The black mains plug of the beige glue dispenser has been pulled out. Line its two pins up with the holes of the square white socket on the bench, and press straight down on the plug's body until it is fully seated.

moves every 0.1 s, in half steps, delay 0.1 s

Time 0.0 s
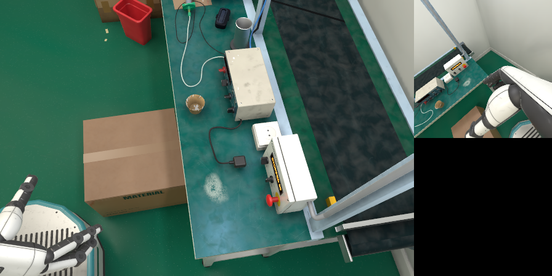C565 R433669286523562575574539445137t521485675i530648677m506649678r482650673l460647646e298578275

hold
Ri499500500m500498500
Ri497500500m500473498r500485502l500497502
Ri494500500m501437479r501441491l502469509
Ri493500499m502425446r502418458l509424494
Rm503449441r503434425l510416453
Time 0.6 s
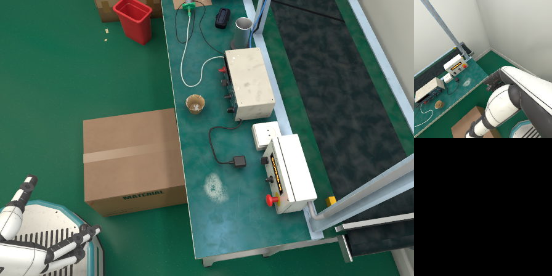C565 R433669286523562575574539445125t521485675i526649677m506613672r482622674l461636651e298578275

Rm502481460r502473443l505453435
Rm501496486r501495474l502490452
Rm500499491r501500496l500500485
Rr501500497l501500497
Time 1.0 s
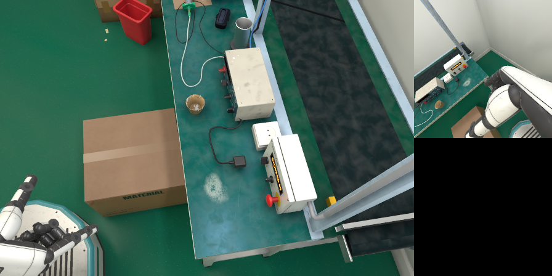C565 R433669286523562575574539445097t521484675i522643678m509562612r485557601l469555591e298578275

R500504500r500500497l501500497
R500512500r500500497l501500497e500514500
R500526500r500500497l500500498e500528500
R500538500r500500497e500538500
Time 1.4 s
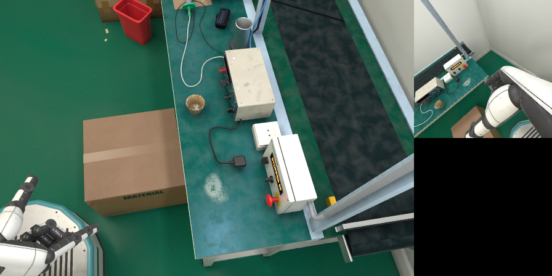C565 R433670286522562575574539445097t521484675i522643678m509562606r486556597l470555586e299579275

R501546498e504540500
R501550498e504540500
R498550499r500501499e503542499
R498544499e500542500
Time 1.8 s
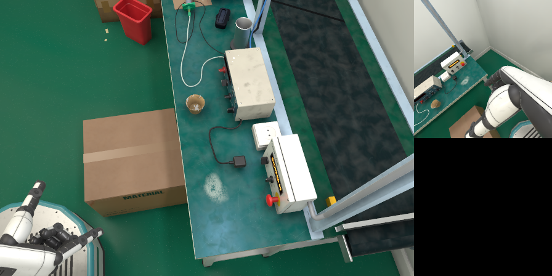C565 R433680286522562575574539445097t521484675i522643678m509562606r486556594l470555585e299588275

R500540500e500542500
R501540498e500542500
R501540498e500542500
R500540500e498542499
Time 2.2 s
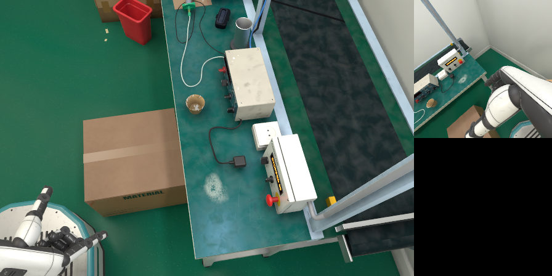C565 R433690286522562575574539445097t521484675i522643678m509562606r486557594l470555585e299597275

R500538500e497542501
R500540500e497542501
R501540498e499542502
R498542499e500542500
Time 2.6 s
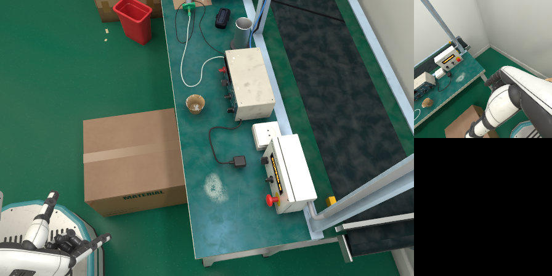C565 R433698286523562575574539445097t521484675i522643678m509562606r486557594l470555585e299606275

R498538499e497542501
R500532500e496542500
R501520498e495536502
R501508498e497518501
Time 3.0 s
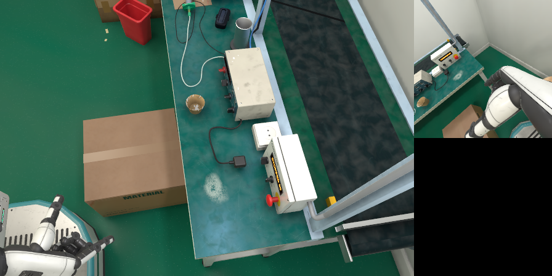C565 R433707286523562575574539445097t521484675i522643678m509562606r486557594l470555585e299615275

hold
R500500500
hold
hold
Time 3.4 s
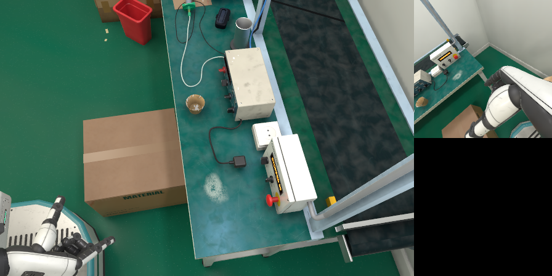C565 R433708286523562575574539445097t521484675i522643678m509562606r486557594l470555585e298617275

R517500510494492499500t500503501i500498500
R536500522486484498500t500508501i500493500
R550500526479478497500t500511501i500492499
R553500529477476493500t500512500i500493498
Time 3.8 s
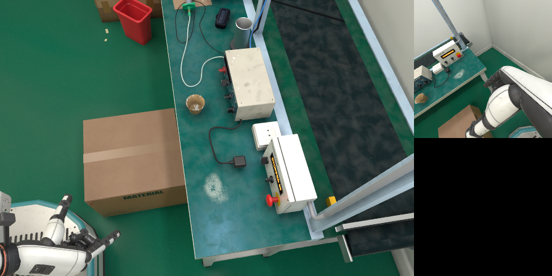C565 R438708289517567572579535449087t522491677i522636679m509562606r486557594l470555585e303615273

R550498530476474491500t500512500i500492499
R547498531477474489500t500512500i500488500
R544498528476476486500t500513500i500485500
R543498527476478486500t500512500i500486500
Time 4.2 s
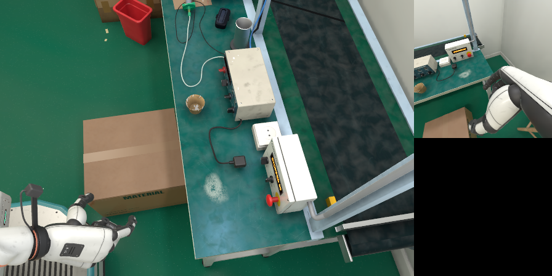C565 R448709295508579561589521461064t522507677i522623678m509562606r486557594l470555585e315613269

R542496529476478486500t500511500i500487500
R539498530476478484500t500510500i500495500
R537498529475478484500t500510500i500496500
R536498526475478482500t500502500i500495500m500500499l500500499
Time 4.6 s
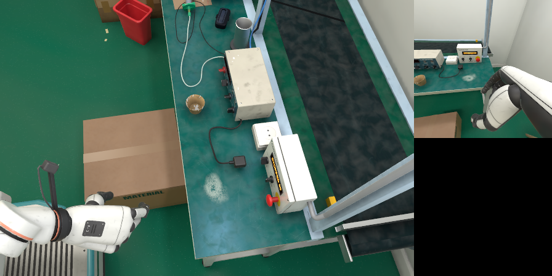C565 R457709300507588546597506475043t522521677i522609678m509562606r486557594l470555585e324612268

R536498526477478483500t500514498i501481497m500500496r500500497l500501497
R536500526477478483500t500502500i500499500m500501500r499500500l500501500
R535498528475476482500t500511499i500494500m500501500r500500499l501500500
R532500526475478482500t500496501i499509502m500500502r500500502l501500501
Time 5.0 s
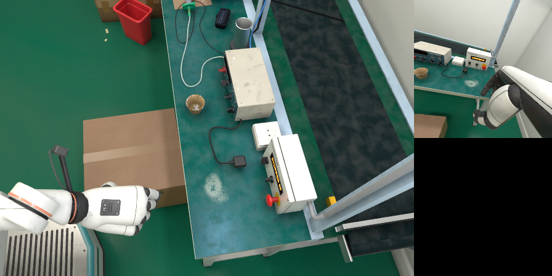C565 R465710305511595530599491492030t522530676i522600677m509562604r486557593l470556584e331612269

R532500526477478483500
R532500526477478483500i499506500
R531500524478478481500
R530502525478478481500
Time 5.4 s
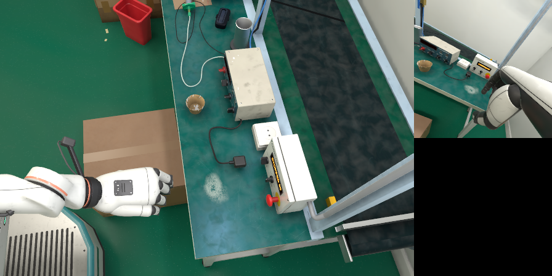C565 R473710310519597515597480512036t522527677i521606678m509562605r486557594l470556584e337612270

R530502525476478480500
R530504525477478483500
R530504525478476481500
R529504523478476481500
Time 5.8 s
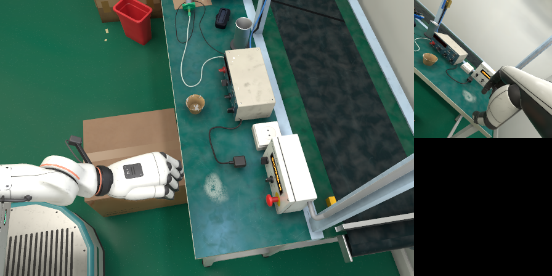C565 R481711315530595502590471533036t522527677i521606678m509562605r486557594l470556584e343613272

R526504524478478481500
R528504524478478481500
R529506523478476481500
R529508523478476481500
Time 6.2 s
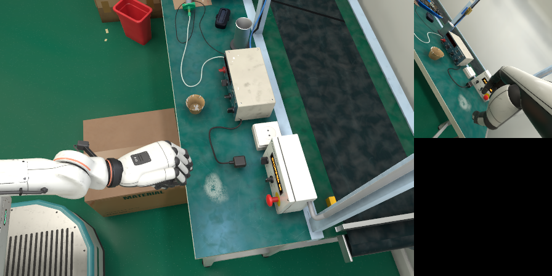C565 R488712319543590492578467554036t522527677i521606678m509562605r486557594l470556584e349614274

R528508524480476482500
R529508523480476482500
R530510521480476482500
R531512519480476482500
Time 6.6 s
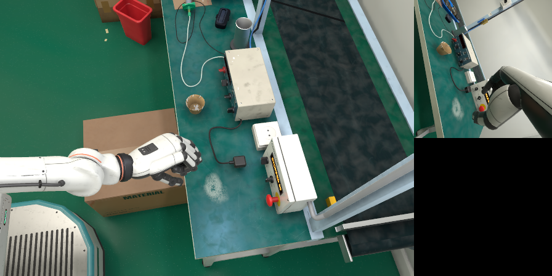C565 R496713324557581486562469572036t522527677i521606678m509562605r486557594l470556584e356616277

R529512518480474482500
R529512518481474480500
R532514517483474481500
R532516517482474482500
